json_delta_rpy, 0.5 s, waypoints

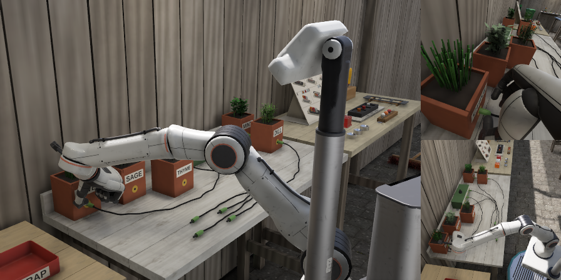R 712 366 907, 43 15 -89, 32 -95 0, 24, tips 23 34 155, 24 97 157, 9 61 103, -14 58 88, -30 56 81. Base. Camera -609 769 1573, 80 -51 -33, -54 -84 0

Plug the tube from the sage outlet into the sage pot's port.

{"arm": {"position": {"x": -41.7, "y": -61.2, "z": 26.0}, "rotation": {"roll": -0.2, "pitch": 0.2, "yaw": 18.6}, "grip": 0.16, "thumb": {"thumb_x": 0.9, "thumb_y": 2.4, "thumb_z": -0.2}, "index": {"index_x": 0.0, "index_y": 0.5, "index_z": 0.1}, "middle": {"middle_x": 0.0, "middle_y": 0.3, "middle_z": 2.9}, "ring": {"ring_x": 0.0, "ring_y": 0.0, "ring_z": 4.9}, "little": {"little_x": -0.1, "little_y": 0.1, "little_z": 3.6}}, "base": {"forward": 0.2, "left": 0.1, "turn_left": 0.0}}
